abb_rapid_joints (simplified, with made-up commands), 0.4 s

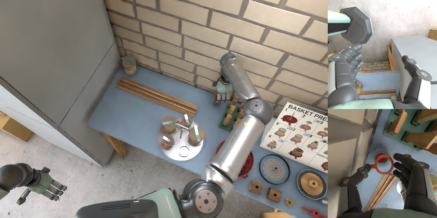R joints 105 62 -126 63 -72 16 -71, 525 -600 120, 0 -1 -100, -95 30 0, 54, tips 0 -36 145, 23 34 147, 0 35 147, -23 34 147. L joints 136 63 -125 142 -80 18 17, 352 290 244, -1 0 -100, 83 55 -1, 94, tips 0 57 145, 23 -54 147, 0 -55 147, -23 -54 147. Torso joints 779. Base. Camera 57 -111 1291, 39 -14 -91, -36 -93 -1
T_ROB_R: MoveAbsJ [104.5,61.8,-126.4,63.2,-71.9,15.8,-70.7], v10, fine, tool0;
T_ROB_R: g_MoveTo 53.6;
T_ROB_R: Set_thumb [0.0,-36.1,145.3];
T_ROB_R: Set_index [23.0,33.8,146.9];
T_ROB_R: Set_middle [0.0,35.2,147.1];
T_ROB_R: Set_ring [-23.0,33.8,146.9];
T_ROB_L: MoveAbsJ [136.1,63.2,-124.9,141.5,-79.6,18.0,17.4], v10, fine, tool0;
T_ROB_L: g_MoveTo 94.2;
T_ROB_L: Set_thumb [0.0,56.6,144.8];
T_ROB_L: Set_index [23.0,-54.1,146.9];
T_ROB_L: Set_middle [0.0,-55.3,147.1];
T_ROB_L: Set_ring [-23.0,-54.3,146.8];
Set_torso [779.4];
Set_base [0.0,0.0,0.0];

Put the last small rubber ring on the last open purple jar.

T_ROB_R: MoveAbsJ [101.6,61.6,-122.6,59.8,-73.5,16.0,-54.0], v40, fine, tool0;
T_ROB_R: g_MoveTo 54.0;
T_ROB_R: Set_thumb [0.0,-38.8,144.7];
T_ROB_R: Set_index [23.0,33.4,146.9];
T_ROB_R: Set_middle [0.0,34.2,147.0];
T_ROB_R: Set_ring [-23.0,34.0,146.9];
T_ROB_L: MoveAbsJ [135.9,62.7,-124.8,141.4,-79.4,18.1,17.8], v10, fine, tool0;
T_ROB_L: g_MoveTo 94.1;
T_ROB_L: Set_thumb [0.0,57.4,144.8];
T_ROB_L: Set_index [23.0,-54.1,146.8];
T_ROB_L: Set_middle [0.0,-54.9,147.1];
T_ROB_L: Set_ring [-23.0,-54.7,146.8];
Set_base [0.0,-0.1,0.0];
